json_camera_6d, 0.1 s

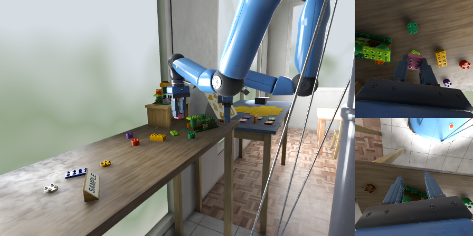R 246 3 1058, 4 98 21, -24 21 -95, 50. L 7 -20 967, 3 98 21, -80 15 -59, 30. Base. Camera 1198, -4 -98 -21
{"right": {"position": [0.246, 0.003, 1.058], "rotation": [0.971, 0.014, -0.240, -0.237, 0.213, -0.948], "gripper": 0.050}, "left": {"position": [0.007, -0.020, 0.967], "rotation": [0.606, 0.147, -0.782, -0.795, 0.148, -0.588], "gripper": 0.030}, "base": [0.000, 0.000, 0.000]}

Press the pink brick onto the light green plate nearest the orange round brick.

{"right": {"position": [0.246, 0.003, 1.058], "rotation": [0.971, 0.014, -0.239, -0.237, 0.212, -0.948], "gripper": 0.050}, "left": {"position": [0.043, -0.032, 0.998], "rotation": [0.600, 0.144, -0.787, -0.799, 0.159, -0.580], "gripper": 0.000}, "base": [0.000, 0.000, 0.000]}
